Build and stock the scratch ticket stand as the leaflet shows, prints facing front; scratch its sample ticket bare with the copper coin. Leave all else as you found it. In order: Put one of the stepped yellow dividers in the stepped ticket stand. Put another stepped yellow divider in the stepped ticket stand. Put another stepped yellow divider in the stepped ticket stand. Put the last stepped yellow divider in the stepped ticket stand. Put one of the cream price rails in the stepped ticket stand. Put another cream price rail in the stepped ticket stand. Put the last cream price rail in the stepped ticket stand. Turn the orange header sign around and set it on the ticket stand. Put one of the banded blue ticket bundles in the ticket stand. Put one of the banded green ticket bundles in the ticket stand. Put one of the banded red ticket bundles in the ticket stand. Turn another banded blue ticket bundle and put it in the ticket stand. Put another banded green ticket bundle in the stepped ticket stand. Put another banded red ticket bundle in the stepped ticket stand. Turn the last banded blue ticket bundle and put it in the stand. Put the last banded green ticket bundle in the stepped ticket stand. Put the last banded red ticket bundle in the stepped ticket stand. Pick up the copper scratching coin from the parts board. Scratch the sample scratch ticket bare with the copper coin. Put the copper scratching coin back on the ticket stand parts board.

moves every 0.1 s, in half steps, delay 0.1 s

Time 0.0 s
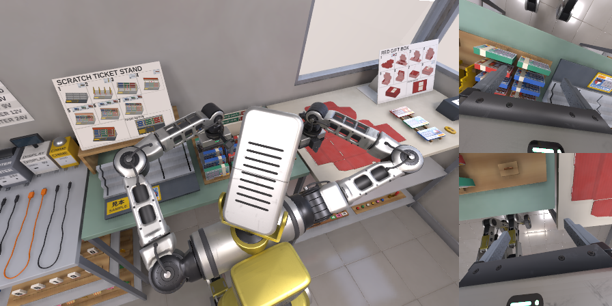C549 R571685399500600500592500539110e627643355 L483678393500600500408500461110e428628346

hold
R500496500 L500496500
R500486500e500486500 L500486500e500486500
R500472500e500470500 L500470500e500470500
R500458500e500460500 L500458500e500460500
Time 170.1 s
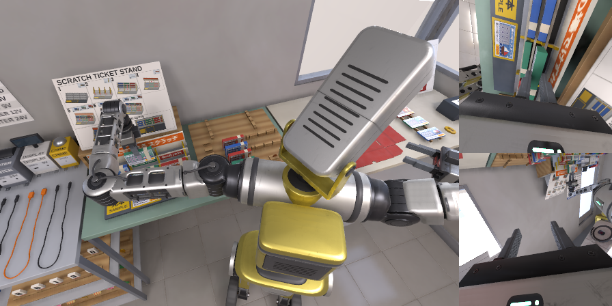C549 R638645367417500555445500417060e658593295 L400676401500600500467500594017e413632330

L504530500
L502532501
L498528503
L498524503
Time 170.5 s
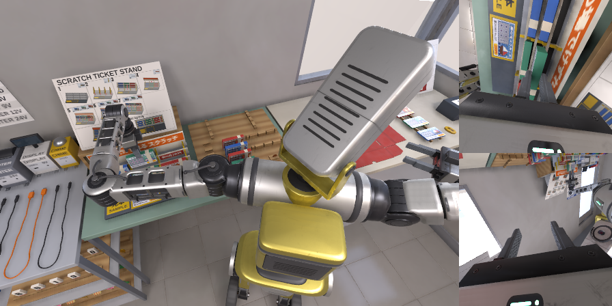C549 R638645367417500555445500417060e658593295 L400681401501600500466500594017e413632330

L500520500
L501512498
L502508497
L501514498
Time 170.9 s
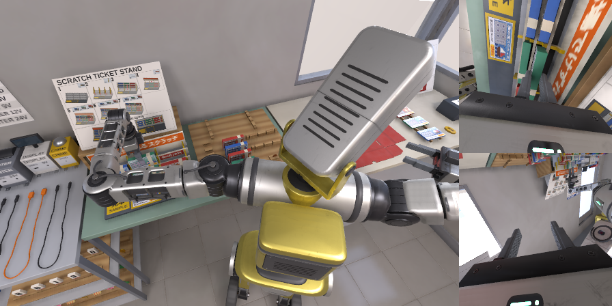C549 R638645367417500555445500417060e658593295 L400686401501600500466500594017e413632330

L501524498
L500526500
L500524500
hold
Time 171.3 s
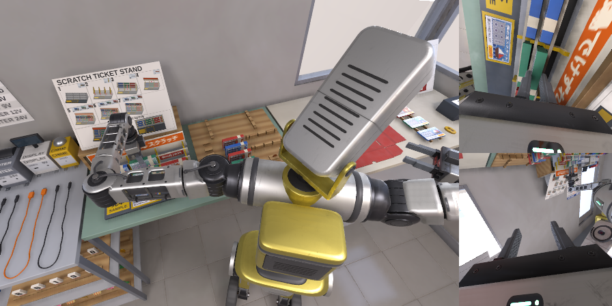C549 R638645367417500555445500417060e658593295 L400690401501600500466500594017e413632330

L500504500
hold
hold
L500498500500500500510
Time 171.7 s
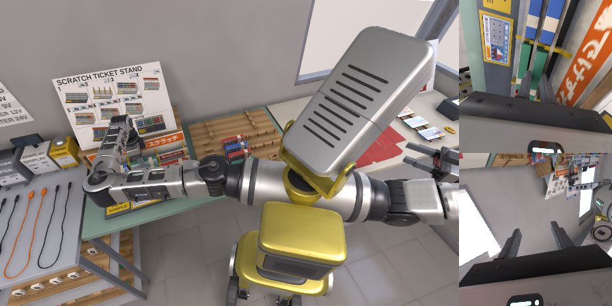C549 R638645367417500555445500417060e658593295 L400692401501600500466500594017e413632330

L500498500500500500505
hold
hold
L502496501
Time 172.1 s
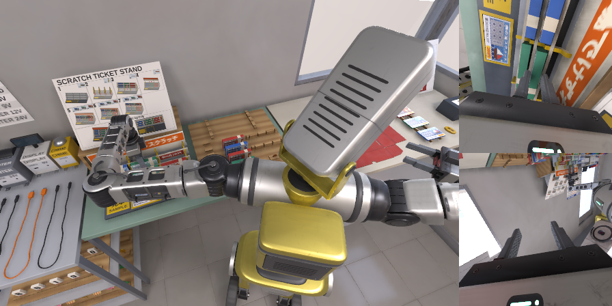C549 R638645367417500555445500417060e658593295 L400692401501600500466500594022e413632330

L510468503
L525444505e501508498
L561460510
L594492517500502500503
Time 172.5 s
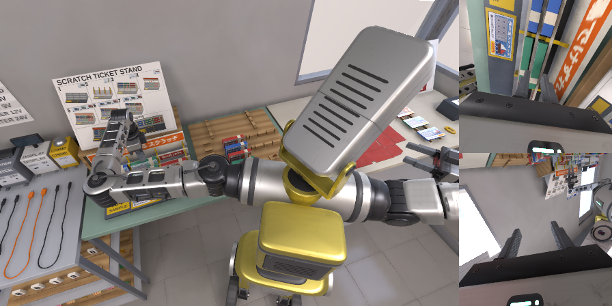C549 R638645367417500555445500417060e658592295 L404684402501600501466500594022e413633330

L609510519
L611512520
L611512520
L611512520
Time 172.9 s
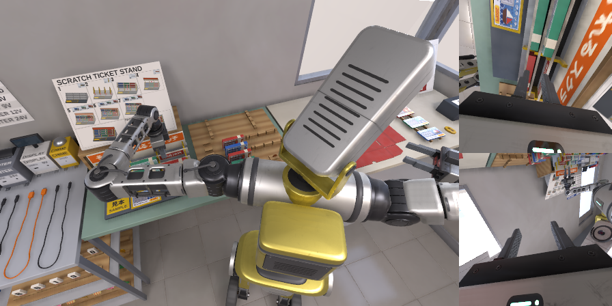C549 R638645367417500555445500417060e658592295 L428685406501600500467500594025e412632334

L609512519500502500500
L609510519500502500503
L609510519
L610510521
